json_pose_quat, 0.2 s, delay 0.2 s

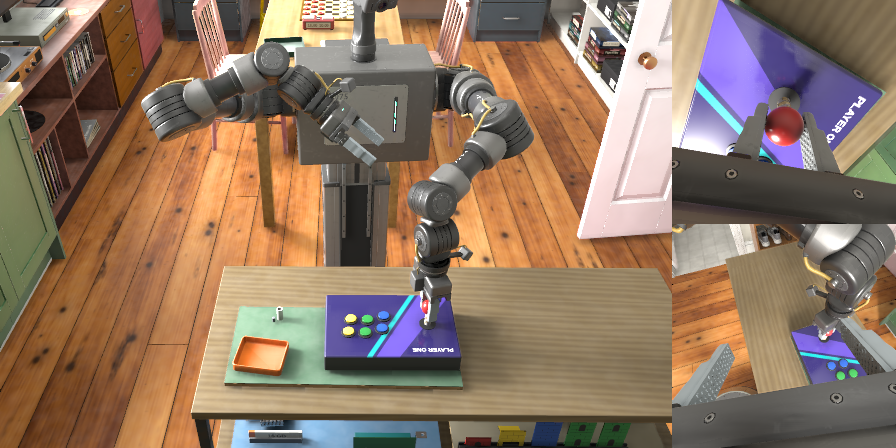R 414 -12 418, 30 75 -58, 95 -26 15, 110. L 603 101 107, 0 0 -100, 98 19 0, 33. Base. Camera 1668 -172 1149, -80 5 -60, 6 100 0
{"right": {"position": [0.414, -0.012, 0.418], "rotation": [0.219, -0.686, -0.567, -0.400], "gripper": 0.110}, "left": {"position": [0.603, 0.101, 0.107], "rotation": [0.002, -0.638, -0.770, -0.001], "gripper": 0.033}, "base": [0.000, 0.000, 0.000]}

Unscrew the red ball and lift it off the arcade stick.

{"right": {"position": [0.413, -0.012, 0.418]}, "left": {"position": [0.603, 0.101, 0.108], "rotation": [0.002, -0.221, -0.975, 0.001], "gripper": 0.023}}
